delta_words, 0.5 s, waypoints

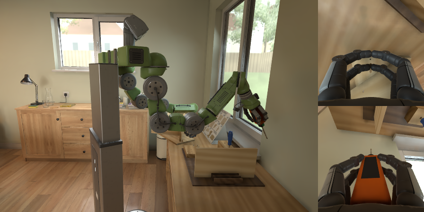R 528 260 933, 55 83 10, -17 -1 99, 29, tips 19 -22 145, 18 23 144, -18 26 146, -18 -25 146. L 282 577 1482, -1 100 1, -86 0 -51, 0, tips 18 7 130, 18 -6 130, -18 -8 131, -18 8 131. Base. Camera 1362, 0 20 98, 100 -1 0

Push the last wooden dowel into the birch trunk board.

R up 1 close 15t499534483i502451464m502450472r502550469 L up 27 near 2 tipaway 0t500499499i500503499m500504498r500496497 B500500500
